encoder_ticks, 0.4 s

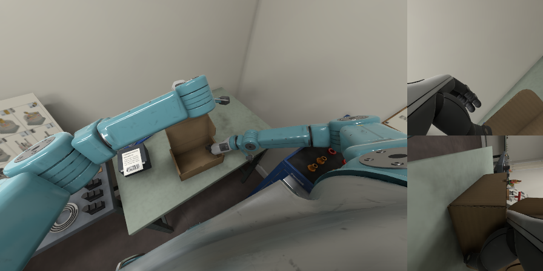R joints 38 62 -78 100 57 -4 -58, 446 -246 18, 67 -2 -74, 5 100 2, 4, tips 14 35 124, 20 53 123, 4 55 123. L joints 78 -11 -78 88 14 -102 81, 496 -134 299, 34 0 -94, -94 0 -34, 36, tips 16 -20 125, 21 -71 126, 4 -72 126. Torso joints 367. Base. Head -26 52. Camera 115 -32 616, 56 -27 -79, -43 -90 0
2482,2754,1163,3190,2697,2001,1387,4,14,35,124,20,53,123,4,55,123,2935,1919,1158,3044,2206,890,2968,36,16,-20,125,21,-71,126,4,-72,126,367,0,0,2048,1755,2640

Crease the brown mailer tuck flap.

2495,2748,1136,3175,2704,2017,1379,0,18,59,114,20,42,118,4,52,121,2956,1932,1059,3024,2249,946,3061,18,15,-31,125,21,-61,126,4,-63,126,365,0,0,2048,1755,2640
